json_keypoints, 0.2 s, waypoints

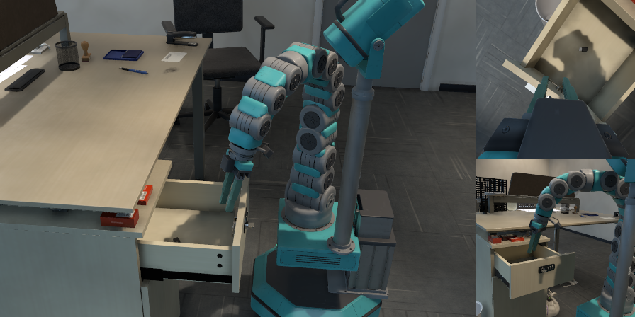R 294 357 683, 23 14 -96, 51 -86 0, 29. Camera 176 1465 1450, 7 -87 -49, -100 -9 2
{"arm": {"points": [265.8, 339.8, 798.5, 281.1, 377.7, 683.0, 306.3, 335.4, 683.0]}}

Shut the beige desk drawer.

{"arm": {"points": [235.2, 346.7, 798.5, 250.7, 384.6, 683.0, 275.9, 342.3, 683.0]}}
